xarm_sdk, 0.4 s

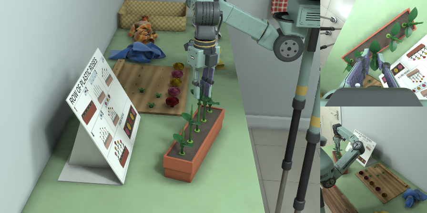R 549 393 210, 0 0 -100, 79 61 0, 21. Base. Camera 603 1711 806, 5 -89 -44, -100 -7 3
arm.set_servo_cartesian([548.5, 393.3, 210.0, -179.8, -0.1, 127.7])
arm.set_gripper_position(146)
base.move(0.0, 0.0, 0.0)

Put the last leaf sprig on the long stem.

arm.set_servo_cartesian([550.2, 392.2, 197.3, -179.9, -0.1, 127.8])
arm.set_gripper_position(232)
base.move(-0.1, 0.0, 0.0)
